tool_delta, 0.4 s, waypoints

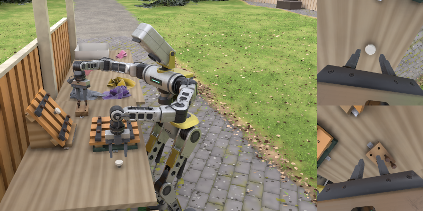R -483 688 1847, 0 100 0, -93 0 37, 36. L -182 750 1257, 0 100 0, 99 0 15, 55. Base. Camera 818, 0 37 93, 100 -1 0

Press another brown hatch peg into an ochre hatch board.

R463561520499500500500 L500500500500500500500 B500500500
